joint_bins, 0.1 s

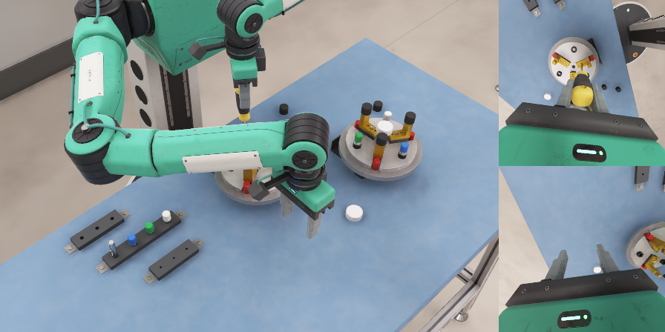R joints 91 35 -77 77 -92 103 -48, 695 -241 223, 0 0 -100, -100 0 0, 56. L joints 120 1 -97 101 -61 80 -29, 404 -126 264, 0 2 -100, -82 57 1, 31. Torso joints 624. Base. Camera 1135 -741 1116, -50 43 -75, 66 75 0

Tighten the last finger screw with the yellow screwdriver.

128 128 128 128 128 128 128 129 122 128 133 128 123 134 86 0 128 128 128 128
